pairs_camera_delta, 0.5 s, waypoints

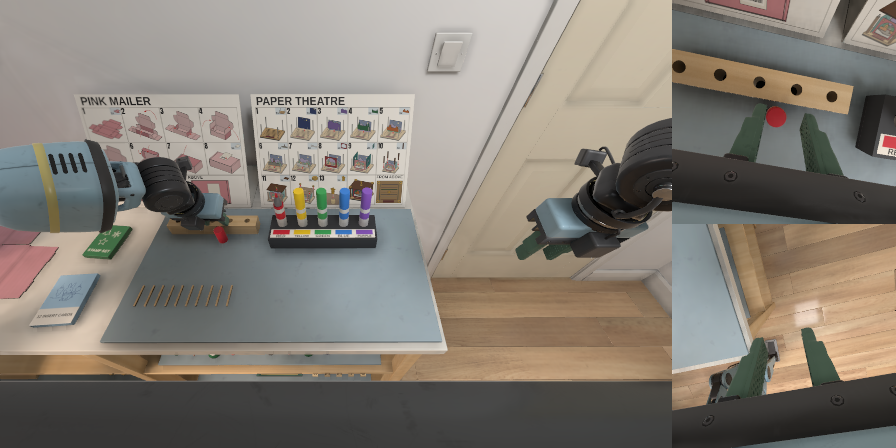R 332 46 455, 0 50 86, 100 0 0, 36. L -291 -8 667, 1 27 96, 100 2 -2, 36. Base. Head 0 50. Camera 1395, 0 -64 -77

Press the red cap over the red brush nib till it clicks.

R: position x=+0 y=+0 z=+0 rotation rx=+0.4 ry=+0.1 rz=-0.1 | L: position x=-6 y=+9 z=+10 rotation rx=+0.3 ry=-0.2 rz=-0.3 | base forward=+0 left=+0 turn_left=+0.0
